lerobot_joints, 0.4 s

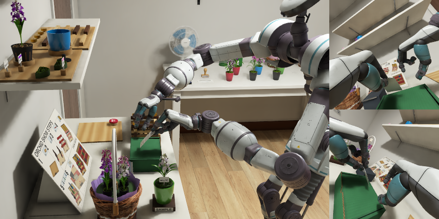R joints 75 58 -75 104 34 -14 38, 779 -163 146, 43 33 -84, 67 50 54, 27, tips 21 26 153, 22 91 155, 9 55 93. L joints 56 28 -67 112 -40 -63 88, 737 -56 168, 78 -18 -59, -61 -3 -79, 0, tips 21 -46 152, 26 -61 154, 9 -56 78. Torso joints 510. Base. Camera 1151 1483 936, -26 -88 -39, -96 28 1
{"right_j1.pos": 75.3, "right_j2.pos": 57.6, "right_j3.pos": -74.9, "right_j4.pos": 104.0, "right_j5.pos": 34.1, "right_j6.pos": -14.1, "right_j7.pos": 37.9, "right_grip.pos": 22, "right_thumb_x.pos": 20.9, "right_thumb_y.pos": 25.5, "right_thumb_z.pos": 153.4, "right_index_x.pos": 22.0, "right_index_y.pos": 90.7, "right_index_z.pos": 154.9, "right_middle_x.pos": 8.7, "right_middle_y.pos": 54.5, "right_middle_z.pos": 93.0, "left_j1.pos": 55.9, "left_j2.pos": 28.1, "left_j3.pos": -67.0, "left_j4.pos": 111.6, "left_j5.pos": -40.2, "left_j6.pos": -63.0, "left_j7.pos": 87.6, "left_grip.pos": 0, "left_thumb_x.pos": 21.0, "left_thumb_y.pos": -46.2, "left_thumb_z.pos": 152.3, "left_index_x.pos": 25.5, "left_index_y.pos": -61.1, "left_index_z.pos": 154.1, "left_middle_x.pos": 8.7, "left_middle_y.pos": -56.2, "left_middle_z.pos": 78.2, "t1.pos": 510.2, "forward.pos": 0.0, "left.pos": 0.0, "turn_left.pos": 0.0}

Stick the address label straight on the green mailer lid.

{"right_j1.pos": 75.3, "right_j2.pos": 57.6, "right_j3.pos": -74.9, "right_j4.pos": 104.0, "right_j5.pos": 34.1, "right_j6.pos": -14.1, "right_j7.pos": 37.9, "right_grip.pos": 22, "right_thumb_x.pos": 21.0, "right_thumb_y.pos": 25.6, "right_thumb_z.pos": 153.5, "right_index_x.pos": 21.2, "right_index_y.pos": 90.4, "right_index_z.pos": 155.1, "right_middle_x.pos": 8.7, "right_middle_y.pos": 54.7, "right_middle_z.pos": 93.1, "left_j1.pos": 53.5, "left_j2.pos": 26.4, "left_j3.pos": -67.3, "left_j4.pos": 109.8, "left_j5.pos": -45.2, "left_j6.pos": -62.3, "left_j7.pos": 92.5, "left_grip.pos": 0, "left_thumb_x.pos": 24.0, "left_thumb_y.pos": -57.2, "left_thumb_z.pos": 148.3, "left_index_x.pos": 27.9, "left_index_y.pos": -50.7, "left_index_z.pos": 149.5, "left_middle_x.pos": 8.7, "left_middle_y.pos": -55.6, "left_middle_z.pos": 78.8, "t1.pos": 510.1, "forward.pos": 0.2, "left.pos": 0.1, "turn_left.pos": 0.0}
